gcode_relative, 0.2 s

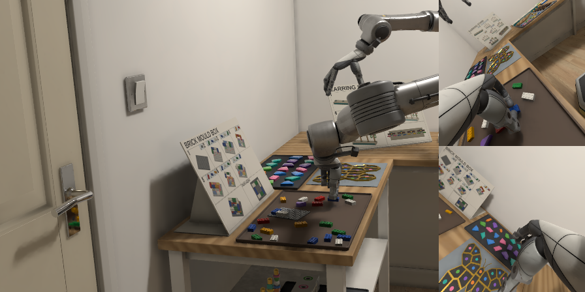R 526 -421 296, 0 0 -100, 100 0 0, 104, tips 9 -10 133, 25 112 135, 7 113 135, -11 113 131. L 556 -28 29, 0 0 -100, 6 100 0, 1, tips 18 -38 122, 19 -64 123, 7 -47 74, -11 -44 66. Camera 469 1637 528, 24 -95 -19, -97 -23 -6

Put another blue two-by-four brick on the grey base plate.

T2 G91 G1 X13.1 Y15.0 Z20.4 A-0.3 B0.7 C-2.6 S0.0
T2 M100 (middle) 0.1 -0.1 -1.3
T2 M100 (ring) -0.1 -0.5 -1.7
